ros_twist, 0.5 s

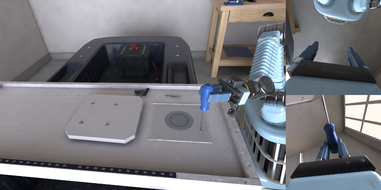R 449 -641 956, 45 -87 19, 89 46 -1, 29. L 311 -31 962, 0 0 -100, 0 100 0, 94. Camera 925 -758 1298, -80 -14 -59, -13 99 -7

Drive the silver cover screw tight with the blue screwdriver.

right_twist: {linear: {x: 0.000, y: 0.000, z: 0.001}, angular: {x: -0.01, y: 0.00, z: -0.75}}
right_gripper: {position: 0.000}
left_twist: {linear: {x: 0.001, y: 0.000, z: 0.000}, angular: {x: 0.00, y: 0.00, z: 0.00}}
left_gripper: {position: 0.094}
